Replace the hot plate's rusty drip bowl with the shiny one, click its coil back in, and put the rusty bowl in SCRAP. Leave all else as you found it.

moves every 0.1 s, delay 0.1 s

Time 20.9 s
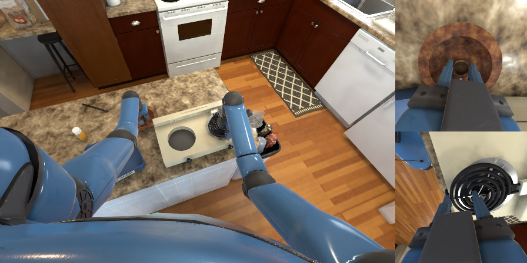C557 R530685368501600500466500594052e544634289 L417712407495598520598500520039e435626321

L500501500
L500501499
hold
hold
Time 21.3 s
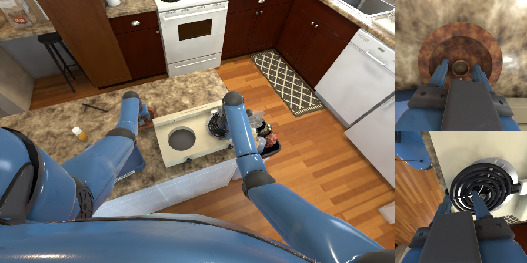C557 R530685368501600500466500594052e544634289 L417712407496598520598500520060e434625323

hold
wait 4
L500499499
hold
hold
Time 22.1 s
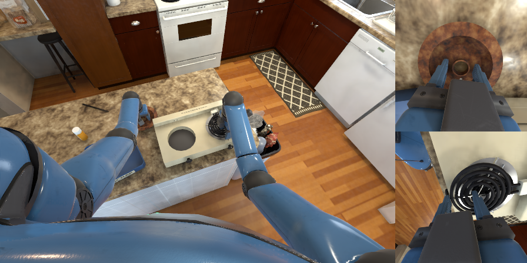C557 R530685368501600500466500594052e544634289 L417712407496598520598500520060e434626322

hold
L500493500
L499485500
L497475498501498500500
L494468494501495500500
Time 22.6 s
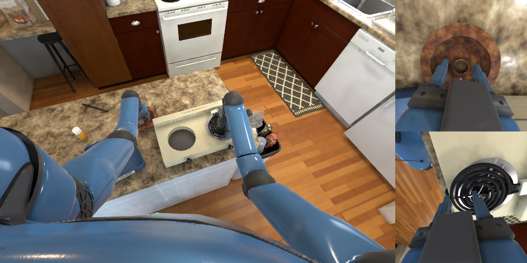C557 R530685368501600500466500594052e544634289 L416709407495598520598500520060e435627321

L483468486501493500500
L470473477502491500500
L458482469502490501500
L451490464502489501500
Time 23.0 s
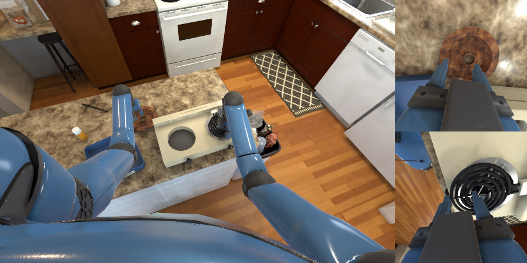C557 R530685368500600500466500594052e543634289 L409696401493597522595500530060e433634311

L449496461502488501500
L449499461502488501500
L449499461502488501500
L450499461502488502500
